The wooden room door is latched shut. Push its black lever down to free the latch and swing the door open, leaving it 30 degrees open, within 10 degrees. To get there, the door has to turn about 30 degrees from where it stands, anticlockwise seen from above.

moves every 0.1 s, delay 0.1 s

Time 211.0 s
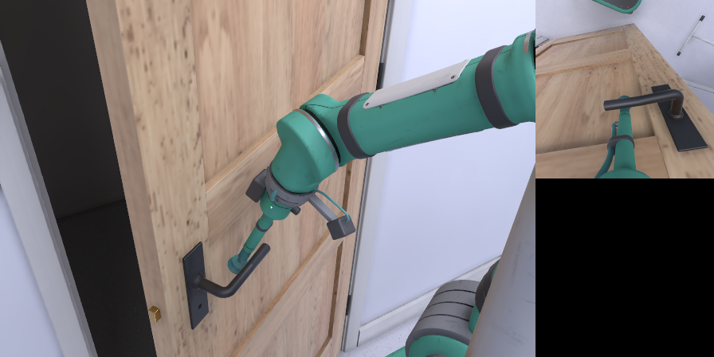C536 R486650394465591521449500414040e583537327

R503500499
hold
R500499501
hold
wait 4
R499500501
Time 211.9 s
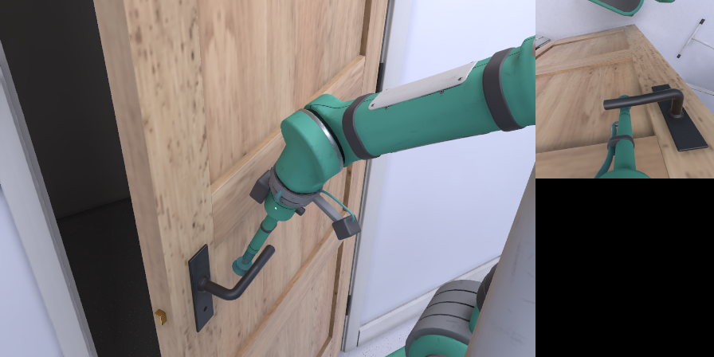C536 R487650394465591521449500414040e583538327

hold
hold
hold
R503495499500499500500
R505489498
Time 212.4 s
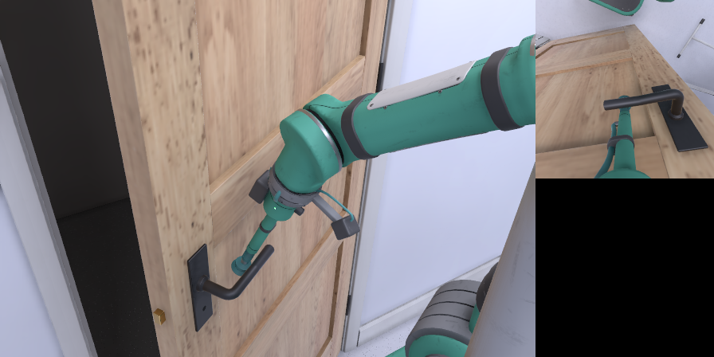C536 R487650394465591521449500414040e584538326

R504482498
R503477499
R505472497e514510487
R509466495
R513462493
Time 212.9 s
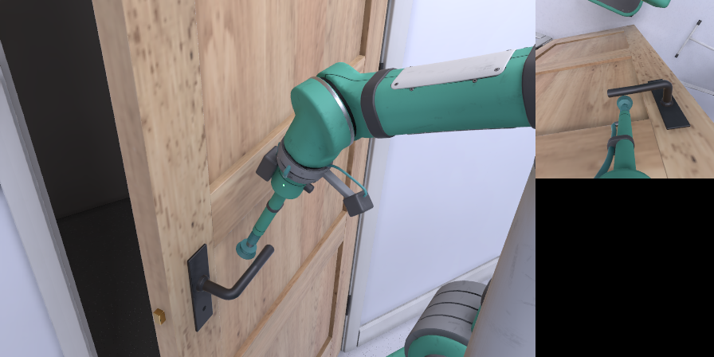C536 R491636392465591521450500414040e592543320

R514462492
R514466491
R513470492
R511477495
R500500501500500500500
